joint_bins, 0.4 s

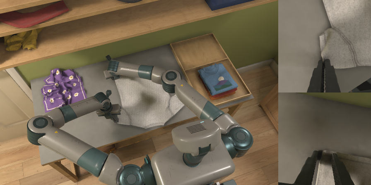R joints 83 -14 -97 41 -110 72 -122, 790 141 820, 36 -4 -93, 2 -100 5, 34. L joints 104 49 -124 121 94 -57 48, 487 221 824, -7 -19 -98, -31 -93 20, 4. Torso joints 650. Base. Camera -108 260 2191, 47 -15 -87, -31 -95 -1

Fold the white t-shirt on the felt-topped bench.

127 127 128 124 128 127 128 69 128 128 128 128 128 128 128 11 128 128 128 128
